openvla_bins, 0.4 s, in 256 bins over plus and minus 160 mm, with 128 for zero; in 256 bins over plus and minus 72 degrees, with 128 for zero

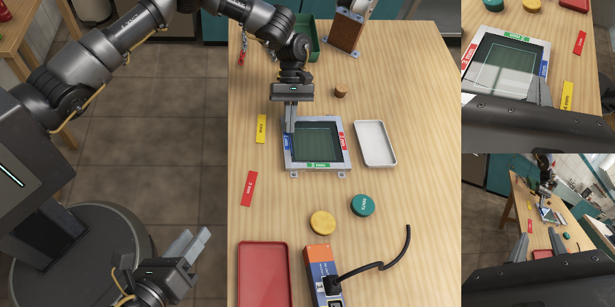R -66 152 613, 47 -54 70, 71 -23 -66, 40. L 160 -69 909, -1 98 22, -100 -1 -1, 1. Camera 767, 1 -53 -85

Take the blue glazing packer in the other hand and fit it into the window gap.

128 128 128 128 128 128 94 128 128 128 128 128 128 55
